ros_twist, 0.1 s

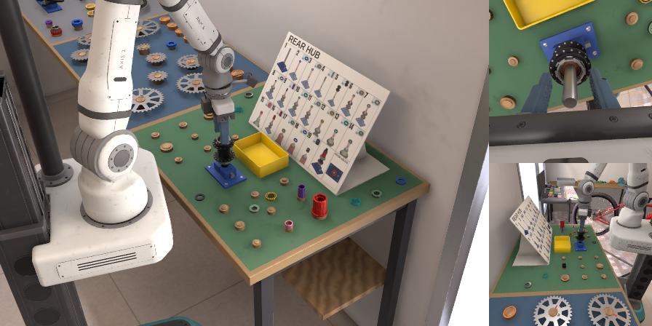R 353 183 139, 0 0 -100, 6 -100 0, 47. Camera 106 -1068 1023, 19 77 -61, 97 -26 -3

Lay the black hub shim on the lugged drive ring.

twist: {linear: {x: -0.099, y: -0.060, z: 0.002}, angular: {x: 0.06, y: 0.27, z: -0.27}}
gripper: {position: 0.047}
